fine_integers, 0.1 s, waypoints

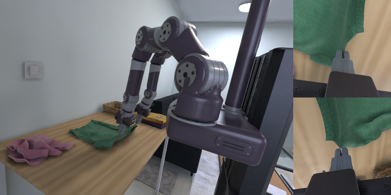R 421 -251 104, 29 -5 -96, 96 1 29, 1. L 419 -48 106, 25 -16 -96, -97 -3 -24, 2. Base. Camera 39 582 463, 37 -91 -19, -90 -40 14
42096,-25054,10445,20326,20471,2522,147,41882,-4836,10634,-21621,21522,-4522,222,0,0,0

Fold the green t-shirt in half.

37433,-25105,8071,20294,20417,2598,259,37159,-4898,8351,-21808,21863,-3830,303,-20,1,-1
